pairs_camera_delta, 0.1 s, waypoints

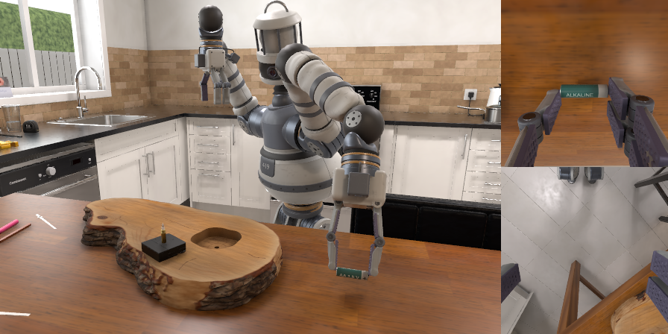R -110 -189 1096, 0 97 25, 47 22 -86, 120. L 164 151 598, -13 97 -21, 96 7 -28, 48. Camera 344, 0 -97 -25

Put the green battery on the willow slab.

R: position x=+0 y=+0 z=+0 grip=+1 | L: position x=-20 y=-33 z=+6 rotation rx=-0.1 ry=-0.1 rz=+0.5 grip=-10
